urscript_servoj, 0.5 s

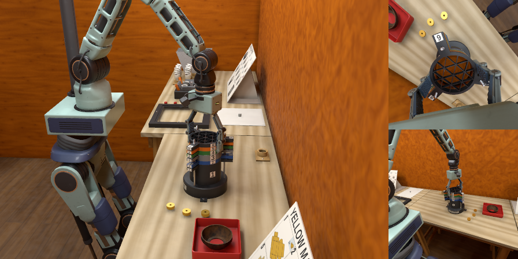R joints 21 27 2 113 -1 40 105, 450 -150 172, 0 0 -100, -83 55 0, 107. Torso joints 418. Base. Camera 505 -1315 718, -7 92 -39, 100 7 -1
servoj([0.3696, 0.4742, 0.0307, 1.9678, -0.0180, 0.6995, 1.8299])
rq_move(57)
set_torso([0.418])
set_base([0.000, 0.000, 0.0000])

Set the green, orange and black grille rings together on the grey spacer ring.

servoj([0.3692, 0.4762, 0.0304, 1.9706, -0.0182, 0.6939, 1.8297])
rq_move(0)
